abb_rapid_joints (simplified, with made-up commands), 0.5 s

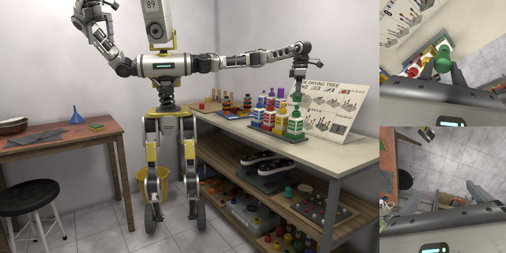R joints 155 31 -128 76 -41 107 68, 406 -225 1290, 0 0 -100, 57 82 0, 110. L joints 64 92 -53 70 -93 101 43, 313 646 1018, 0 -1 -100, 91 -41 0, 39. Torso joints 413. Base. Camera 1445 82 1231, -95 3 -30, 5 100 -4
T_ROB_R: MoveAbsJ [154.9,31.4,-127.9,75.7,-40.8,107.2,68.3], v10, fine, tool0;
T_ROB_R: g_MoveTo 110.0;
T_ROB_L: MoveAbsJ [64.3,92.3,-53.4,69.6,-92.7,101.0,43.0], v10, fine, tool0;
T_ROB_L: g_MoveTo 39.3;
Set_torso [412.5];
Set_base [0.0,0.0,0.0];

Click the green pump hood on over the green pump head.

T_ROB_L: MoveAbsJ [63.7,91.7,-53.9,69.2,-92.7,99.4,43.1], v20, fine, tool0;
T_ROB_L: g_MoveTo 29.3;
Set_base [-0.1,0.0,0.0];
